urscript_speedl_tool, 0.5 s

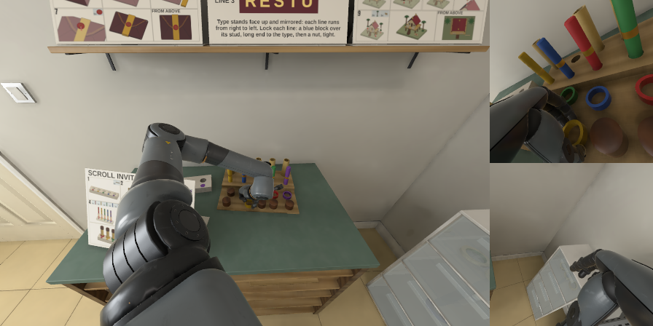R 515 205 55, 0 100 0, 79 0 61, 96, tips 17 -13 122, 29 106 123, 6 107 125, -18 107 121. L 23 614 503, -1 100 -1, 52 0 -85, 36, tips 17 -21 123, 26 -74 124, 6 -74 124, -13 -40 65. Base. Head 52 37. Camera 635, 0 60 80, 100 0 0

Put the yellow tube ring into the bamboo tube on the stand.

speedl(in_tool([0.000, 0.000, 0.000, 0.00, 0.00, 0.00]), a=5) # right
rq_move(0) # right
set_thumb([0.000, 0.000, 0.000]) # right
set_index([0.000, 0.000, 0.000]) # right
set_middle([0.000, 0.000, 0.000]) # right
set_ring([0.000, 0.000, 0.000]) # right
speedl(in_tool([-0.018, -0.019, -0.060, -0.01, -0.01, -0.03]), a=5) # left
rq_move(200) # left
set_thumb([0.002, -0.017, -0.008]) # left
set_index([0.000, 0.014, -0.003]) # left
set_middle([0.000, 0.014, -0.005]) # left
set_ring([0.000, 0.000, -0.009]) # left
set_base([0.000, 0.000, 0.000])
set_head([0.00, 0.00])
